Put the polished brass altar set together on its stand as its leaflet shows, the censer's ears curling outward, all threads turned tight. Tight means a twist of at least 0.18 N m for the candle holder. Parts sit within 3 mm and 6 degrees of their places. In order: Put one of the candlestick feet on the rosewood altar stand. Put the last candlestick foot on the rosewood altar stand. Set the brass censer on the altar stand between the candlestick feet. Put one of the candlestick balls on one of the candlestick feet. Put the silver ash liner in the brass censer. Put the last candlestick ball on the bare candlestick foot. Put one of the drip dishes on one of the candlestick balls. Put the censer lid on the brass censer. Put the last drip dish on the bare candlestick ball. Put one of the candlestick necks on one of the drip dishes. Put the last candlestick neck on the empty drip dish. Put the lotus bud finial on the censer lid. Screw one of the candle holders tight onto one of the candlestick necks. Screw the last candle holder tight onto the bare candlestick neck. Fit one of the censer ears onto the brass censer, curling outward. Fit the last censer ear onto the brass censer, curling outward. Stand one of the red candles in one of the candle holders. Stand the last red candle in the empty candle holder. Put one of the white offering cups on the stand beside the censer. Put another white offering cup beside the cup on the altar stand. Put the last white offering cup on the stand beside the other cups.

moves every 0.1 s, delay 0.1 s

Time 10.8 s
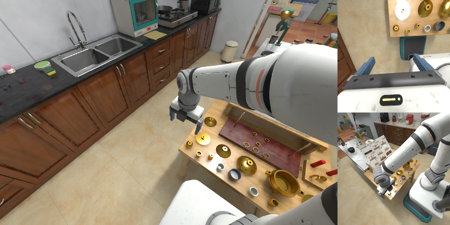C550 R518616328499600501581501442110e547514251 E536550

R500526500e499521502
R500523500e500521501
R500521500e500521500
R500520500e500521499
R500521500e500521500
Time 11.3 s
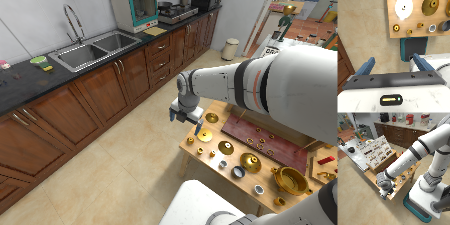C550 R518618328499600501581501442110e547514252 E536550

R500520500e500521499
R500520500e500521500
R500521500e500521500
R500521500e500521500
R500521500e500521500
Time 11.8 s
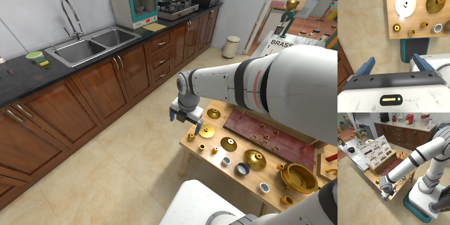C550 R517618328499600501581501442110e547514252 E536550

R500520500e500521499
R500520500e500521499
R500521500e500521500
R500521500e500521500
R500521500e500521499
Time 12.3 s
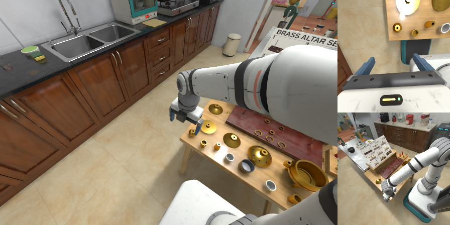C550 R517618328499600501581501442110e547514252 E536550

R500521500e500521499
R500521500e500521499
R500521500e500521500
R500521500e500521500
R500520500e500521499
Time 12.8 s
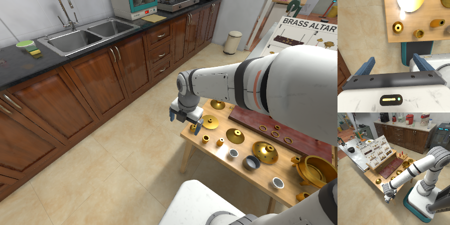C550 R517618328499600501581501442110e547514252 E536550

R500518500e501521498
R500514500e501520497
R500509499e501513498
Re500505499
R500501500
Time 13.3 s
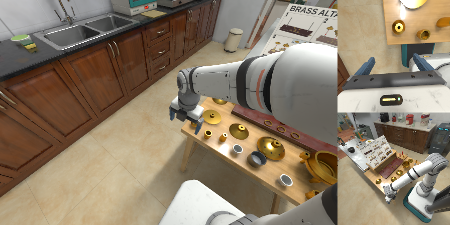C550 R518616328499600500581501442110e547514251 E536550

hold
hold
hold
E495499
E476497
E446493
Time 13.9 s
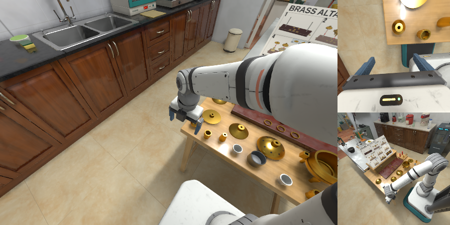C550 R516616328499600501582501442110e547514252 E535550

E411489
E382485
E364483
E360482
E369484
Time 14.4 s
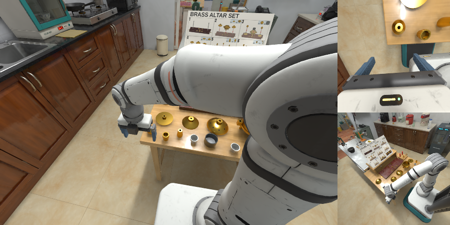C546 R464617321499600500600501492110e530515270 E504546

E392487
E426491
hold
hold
hold
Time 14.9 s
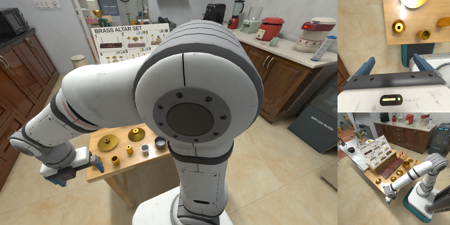C543 R427619293499600500592501538110e508517277 E478543

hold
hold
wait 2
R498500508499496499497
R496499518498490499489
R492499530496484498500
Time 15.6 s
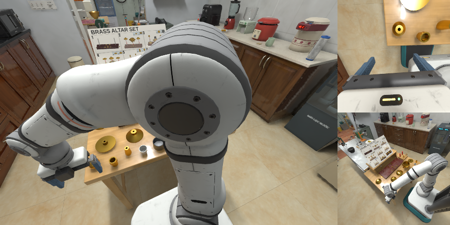C543 R425619294500600499590501543110e507517278 E477543

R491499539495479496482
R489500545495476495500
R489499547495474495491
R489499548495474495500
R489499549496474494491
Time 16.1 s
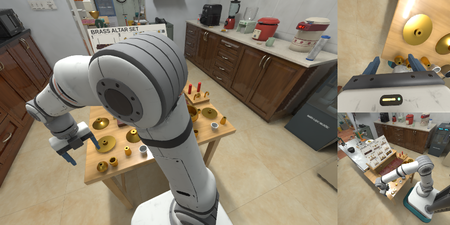C543 R420618317509599491564501576081e494521287 E477543

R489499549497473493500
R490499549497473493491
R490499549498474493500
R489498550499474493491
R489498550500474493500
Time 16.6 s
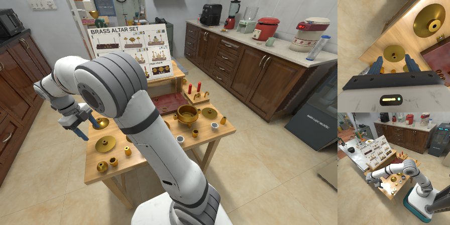C543 R414617343526596494520501598060e477531301 E477543

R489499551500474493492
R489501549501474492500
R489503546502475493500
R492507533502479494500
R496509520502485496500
